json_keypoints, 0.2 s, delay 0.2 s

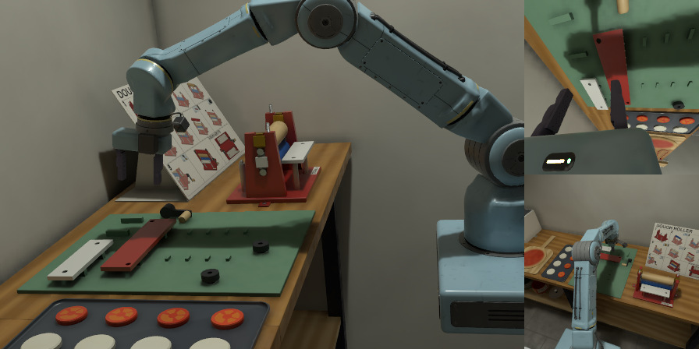R 698 100 130, 17 0 -99, -99 -1 -17, 60. Base. Camera 189 1203 469, 25 -93 -29, -97 -23 -11
{"arm": {"points": [678.2, 100.5, 248.4, 737.8, 100.7, 136.8, 658.5, 99.8, 123.4]}, "base": [0.0, 0.0, 0.000]}

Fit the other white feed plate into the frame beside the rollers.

{"arm": {"points": [733.2, 172.3, 198.5, 792.8, 172.9, 86.8, 713.4, 171.4, 73.4]}, "base": [0.0, 0.2, 0.000]}
